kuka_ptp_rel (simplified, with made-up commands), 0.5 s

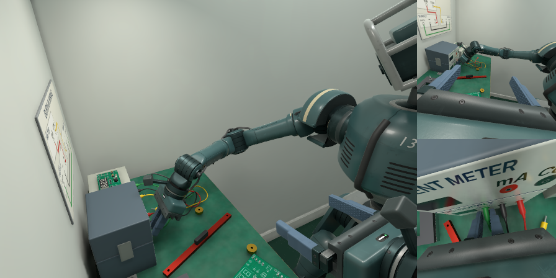R joints 55 41 -53 89 -136 71 35, 623 -247 51, 57 4 -82, 6 -100 0, 16. L joints 39 37 -13 117 -70 72 -29, 408 87 299, 6 -98 -21, -100 -7 3, 110. Torso joints 383. Base. Camera 681 299 586, -36 -83 -43, -91 40 -2

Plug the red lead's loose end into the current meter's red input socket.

R: PTP_REL {A1 0.78, A2 1.70, A3 0.97, A4 3.63, A5 0.45, A6 3.49, A7 2.47}
R: GRIP(27.4)
SET_base({forward -0.3, left 0.0, turn_left -0.03})
